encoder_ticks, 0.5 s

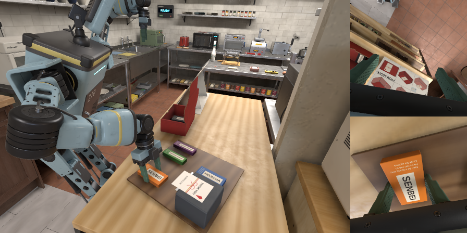R joints 121 71 -121 124 -114 73 -83, 418 -380 22, 20 -17 -97, 63 77 -1, 57. L joints 25 132 24 104 140 -102 27, 324 372 430, 0 0 -100, 0 100 0, 110. Torso joints 457. Base. Camera 461 -920 559, 6 88 -47, 100 -4 4
3430,2855,675,3455,750,2879,1105,57,2337,3554,2325,3229,3635,884,2358,110,457,0,0,2048

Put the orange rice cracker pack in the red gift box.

3481,2873,718,3478,813,2947,1077,46,2338,3553,2324,3229,3635,884,2358,110,457,0,0,2048
